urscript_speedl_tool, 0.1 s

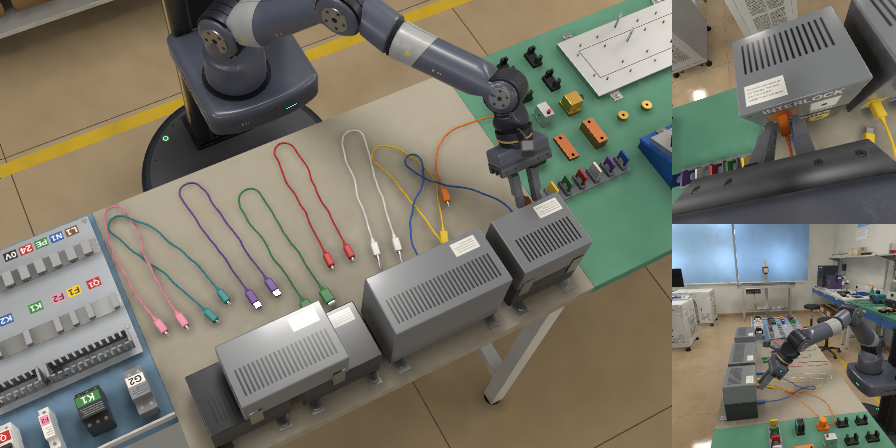R 401 1377 809, 29 76 -57, -89 1 -45, 25. Base. Camera 1503, 2 88 48, 100 -2 0

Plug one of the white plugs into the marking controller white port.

speedl(in_tool([-0.012, 0.004, -0.061, 0.00, 0.00, 0.00]), a=5)
rq_move(198)
set_base([0.000, 0.000, 0.00])
